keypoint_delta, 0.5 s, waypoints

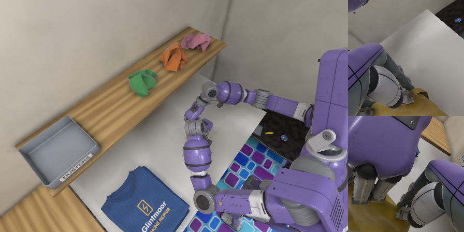R 104 871 527, 0 100 0, -78 0 -62, 0, tips 16 37 124, 21 50 126, 5 48 125, -12 47 122. L 165 870 462, 1 100 0, -62 1 -78, 0, tips 12 -39 125, 21 -52 126, 1 -52 125, -13 -48 122. Base. Camera 1826, 0 83 56, 100 0 0

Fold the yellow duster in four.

R507521469503500503496500498t505543475i497473485m500487493r500500500 L510523473498500495503500502t509454472i497528485m504514492r500501500 B500500500
